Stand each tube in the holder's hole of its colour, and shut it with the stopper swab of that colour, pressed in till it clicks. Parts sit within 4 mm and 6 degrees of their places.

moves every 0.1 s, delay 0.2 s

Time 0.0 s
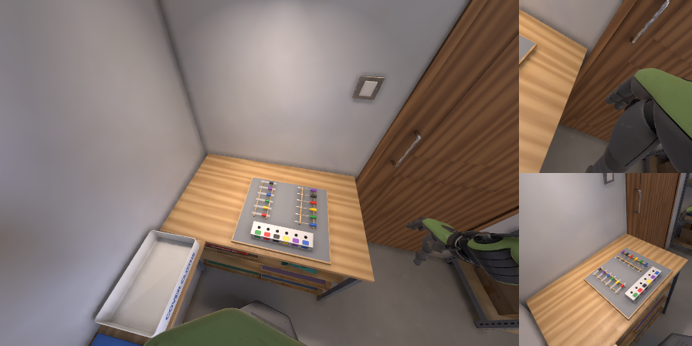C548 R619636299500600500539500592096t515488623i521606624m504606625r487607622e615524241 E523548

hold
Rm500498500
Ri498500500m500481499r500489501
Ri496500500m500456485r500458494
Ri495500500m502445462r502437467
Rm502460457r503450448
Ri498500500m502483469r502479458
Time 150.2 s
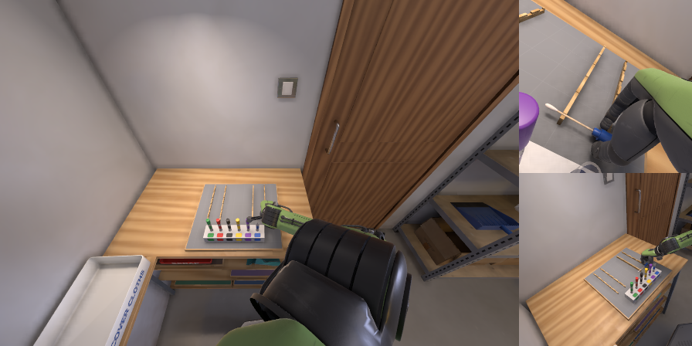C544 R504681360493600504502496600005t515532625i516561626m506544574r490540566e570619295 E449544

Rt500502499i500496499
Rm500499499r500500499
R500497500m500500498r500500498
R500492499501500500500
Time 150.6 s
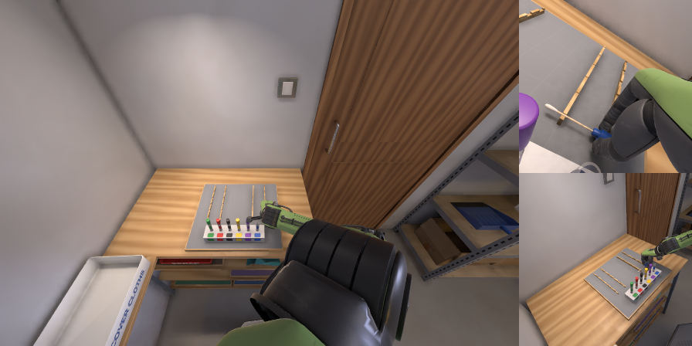C544 R504681360493600504502496600004t515533625i516559626m506544574r490540565e570619295 E449544

R499487500502497500500
R497485501504492499500
R495485501505485498500
R493487502507478497500
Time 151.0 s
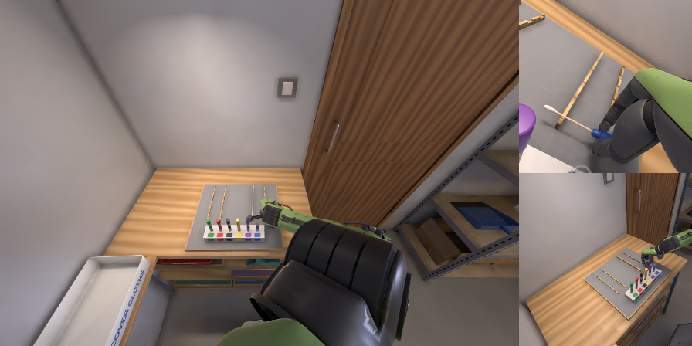C544 R503677360493600507497493600004t515532625i516559626m506544572r490540564e572616297 E449544

R491488502509471496500
R491488502511466494500
R491488502512463493500
R490489501513462493500
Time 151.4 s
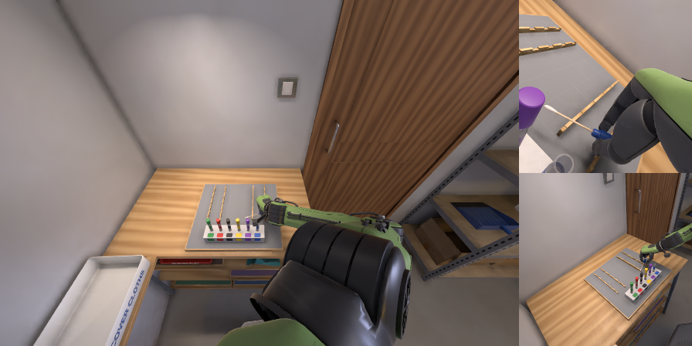C544 R501672361495599515465484592004t515532625i516559626m506544572r490540564e577610300 E449544

R491489500514461493500
R492489499514461493500
R492489499515461494500
R493490498516461495500
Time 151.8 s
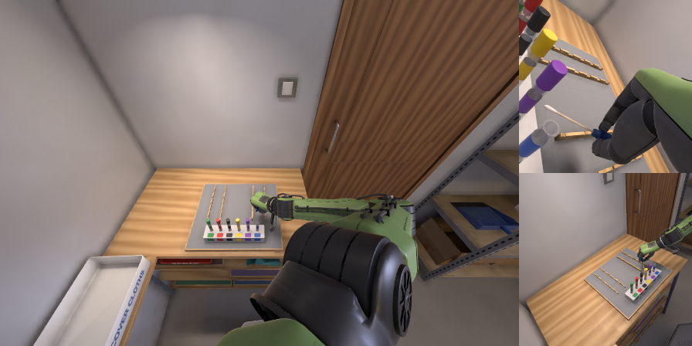C544 R497667362492595531420476555004t515532625i516559626m506544572r490540564e582598308 E449544

R494489497517462496500
R495488495518462498500
R496487494518462500500
R498486492519463502500
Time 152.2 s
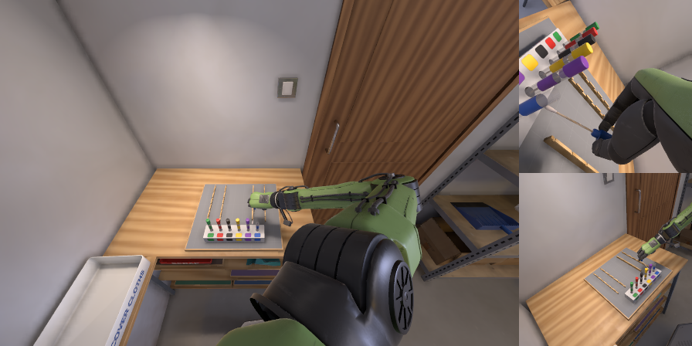C544 R494662362477586545403476498004t515532625i516559626m506544572r490540564e582586315 E449544

R500485491519464504500
R502483490519465507500
R504481488520466510500
R506480486520467514500
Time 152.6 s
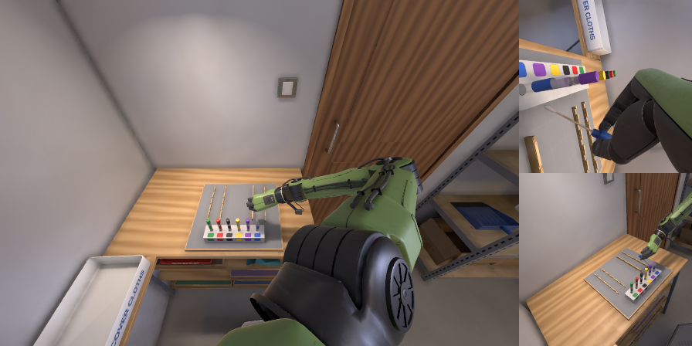C544 R492655358445569547424482437004t515532625i516559626m506544572r490540564e580576322 E449544

R509479483519470517500
R510478481519474520500
R511479479517479521500
R512482477514485522500
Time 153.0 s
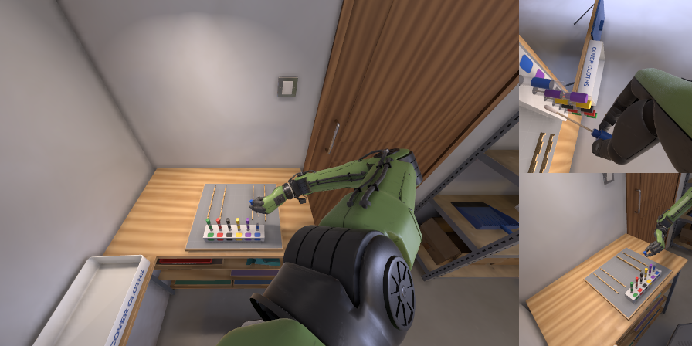C544 R494645351414540532462492408004t515532625i516559626m506544572r490540564e579573324 E449544

R510488479510492519500
R508497483507499515500
R504503488505503509500
R501508493502505504500
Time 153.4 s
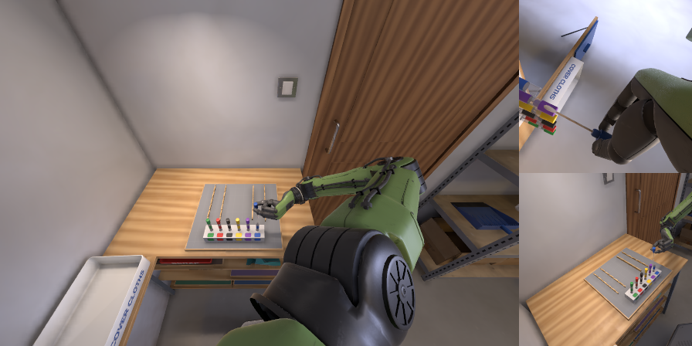C544 R498639342404511524476499403004t515532625i516559626m506544572r490540564e582578319 E449544

R500507497500504501500
hold
hold
hold
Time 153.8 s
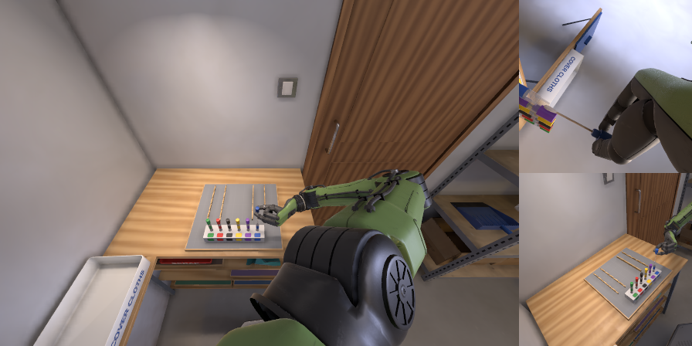C544 R498641341405507529471500404004t515532625i516559626m506544572r490540564e584582315 E449544

hold
R499502499499502500500
R498504499498503500500
R499506499498504500500
R499508498499505500500
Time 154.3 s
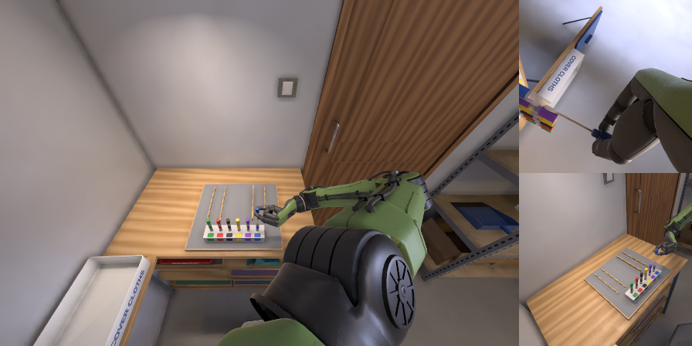C544 R498642341405507531469499405004t515532625i516559626m506544572r490540564e585583314 E449544

R499513498500508500500
R499517498500511500500
R499522498500514500500
R498524497500516500500
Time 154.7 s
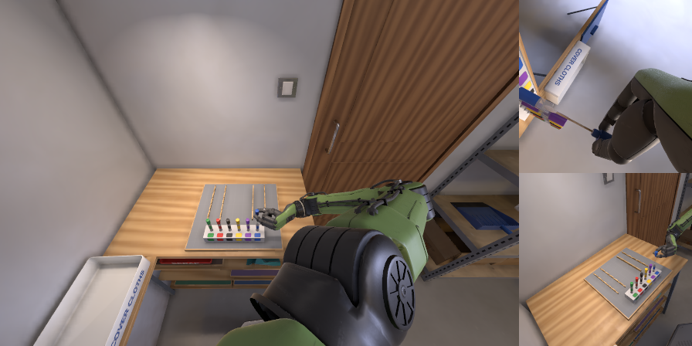C544 R498646340408508540460498408004t515532625i516559626m506544572r490540564e586586311 E449544

R498522497500514500500
R498518498500512500500
R499514499500508500500
R499509499500505499500
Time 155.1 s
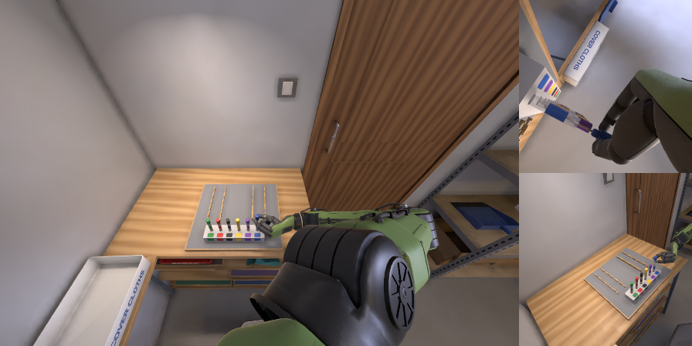C544 R498656340420507559441498420004t515532625i516559626m506544572r490540564e587599297 E449544

R500504500500503499500
R500501500
hold
hold
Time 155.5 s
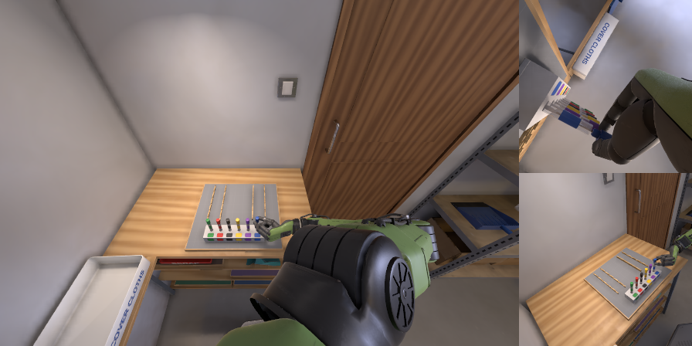C544 R498659340423508563436498423004t515532625i516559626m506544572r490540564e587601294 E449544

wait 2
R499501499
R499502499500501500500
R499503499500502500500
R500503499500503500500
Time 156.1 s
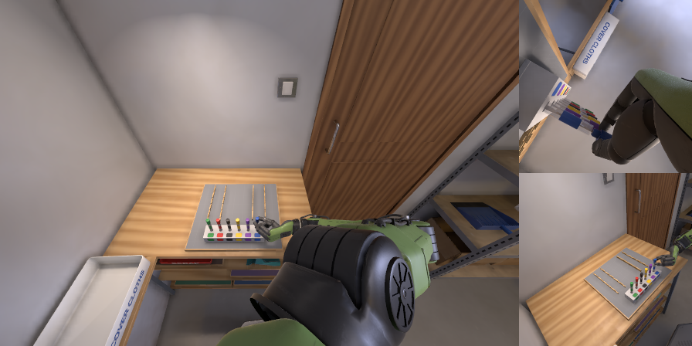C544 R498659340423508564436498423004t515532625i516559626m506544572r490540564e587601294 E449544

R500502500
R500501500
hold
hold
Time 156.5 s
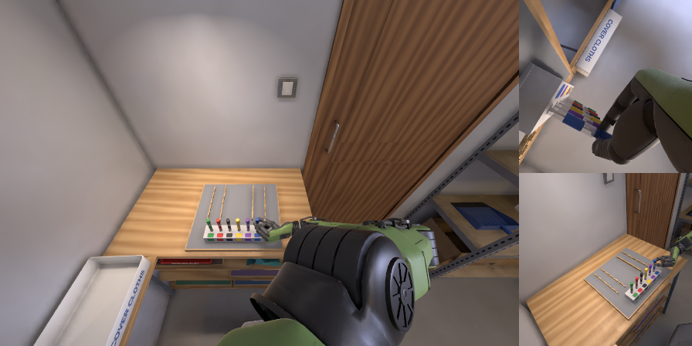C544 R498660340425508566434498425004t515532625i516559626m506544572r490540564e587603293 E449544

R499503499500501500500t501505499i501496499m500499499
R499505499500503500500t501509498i501492497m500500497r500501498
R499506499500504500500t502511497i502490496r500500497
R500504500500503500500t502512497i502489496m500500497r500500497
R500503500500502500500m500500497r500500497
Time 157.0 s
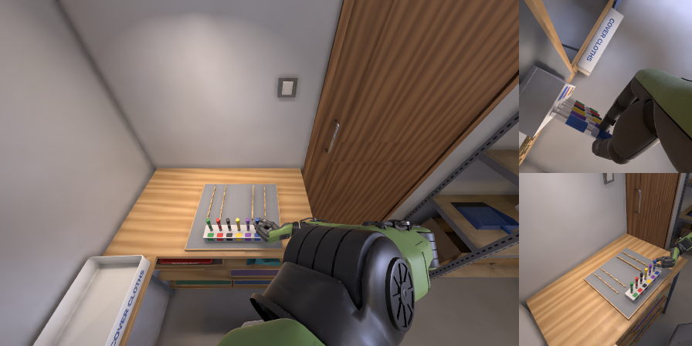C544 R498661340426508567433498426003t515533624i516558626m507544571r490541563e586604291 E449544

Rm500500497
Rt503511497m500500497r500501497
hold
Rt502508498i501492498m500500498
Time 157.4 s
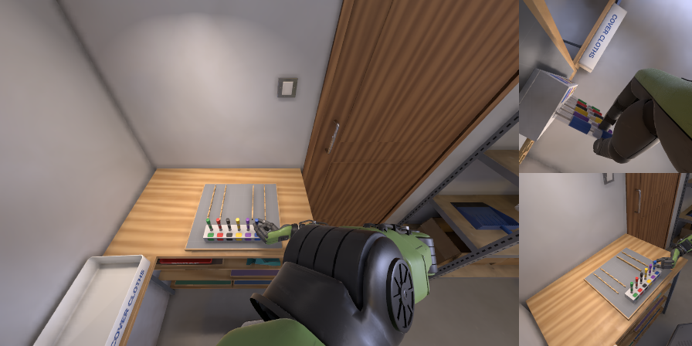C544 R497662340428507569431498428003t514534624i516558626m507544567r490541559e586605290 E449544

Rt501503499i500497499m500500501r500500501
Rt500499500i500501500r500499502
Rt500498500i500502500
Rt501497500i500503500
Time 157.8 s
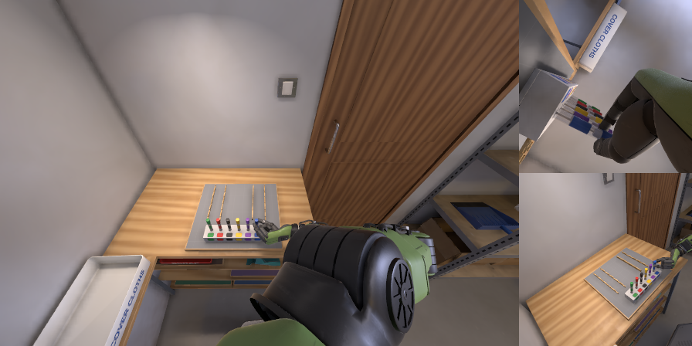C544 R497662340428507569431498428003t513533624i516559626m507544566r490542558e586605290 E449544

Rt501496500i500504500
Ri499504500m500499503r500500503
Rt501498500m500499505r500500505
Rm500500505r500500505
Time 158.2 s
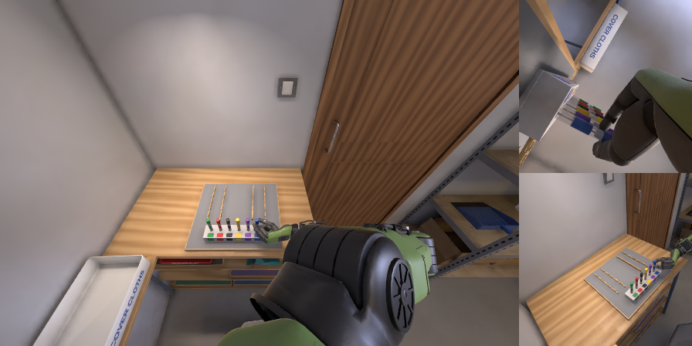C544 R497662340428507569430498428009t514529624i516563626m507544567r490541559e586605290 E449544

Rt501500500m499500504r500500504
R501499499
R504499496500498500500m500500502
R509499492501496500500
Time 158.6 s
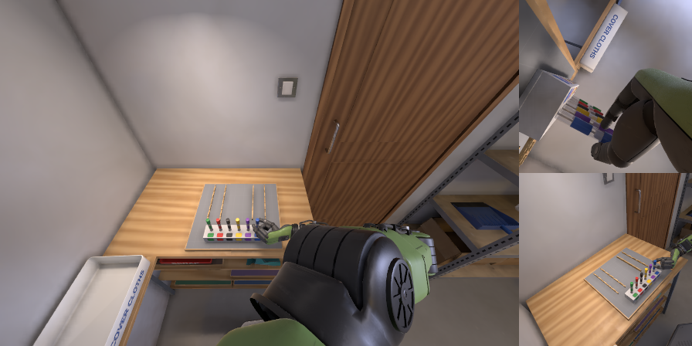C544 R497662340428507569431498428011t515528624i515565626m506543573r490541565e586605290 E449544

R516497487501493499500
R521493482501490499500
R522486482501485499500
R520479485502481499500
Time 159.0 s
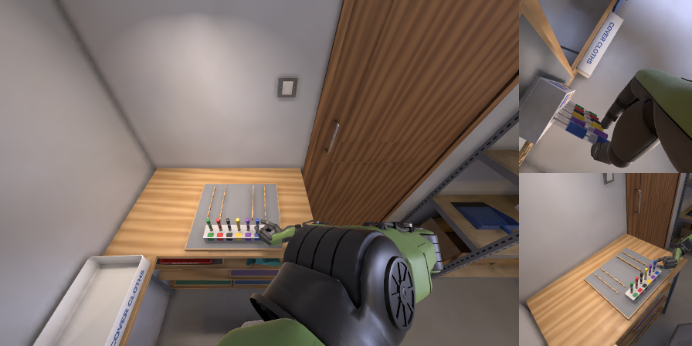C544 R502661336423507564436499423011t515528624i515565626m507543574r490541566e589599292 E449544

R515477490502480499500
R510479494501483499500
R506484497501487500500
R503489498501491500500
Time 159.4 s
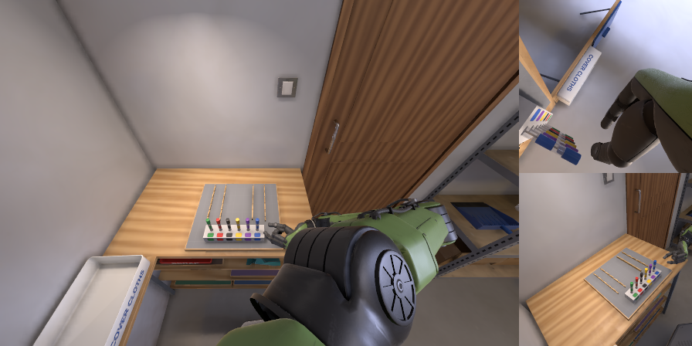C544 R509654329409507542458502409011t515528624i515565626m507543574r490541566e590586304 E449544

R501495499
hold
R500499500500500500500
hold
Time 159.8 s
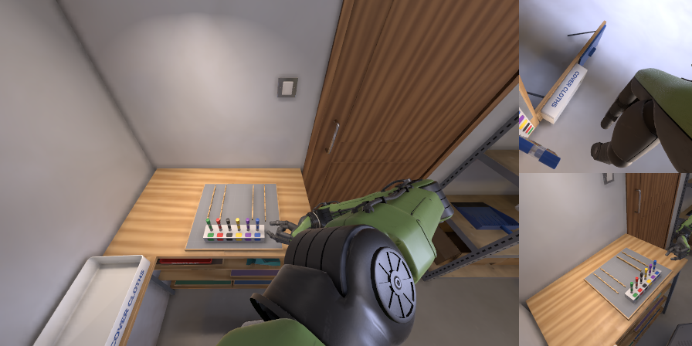C544 R510650328405507531469503405011t515528624i515565626m507543574r490541566e590582308 E449544

hold
hold
hold
hold
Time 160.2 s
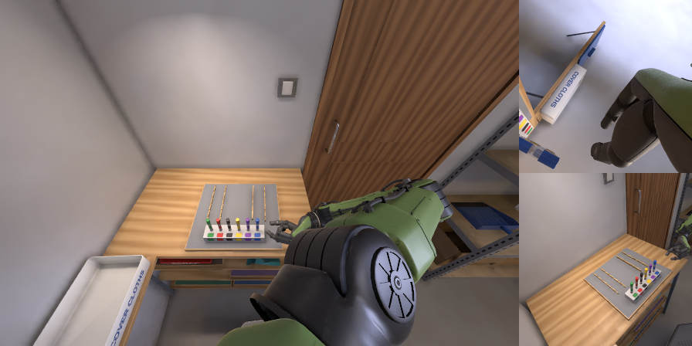C544 R510650328405507531469502405011t515528624i515565626m507543574r490541566e589582308 E449544

hold
hold
hold
hold
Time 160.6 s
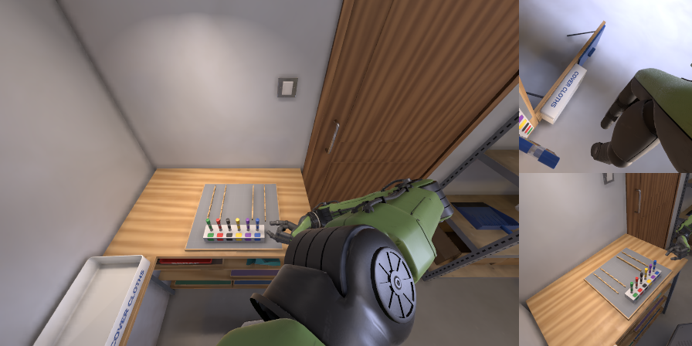C544 R510650328405507531469502405011t515528624i515565626m507543574r490541566e589582308 E449544

done
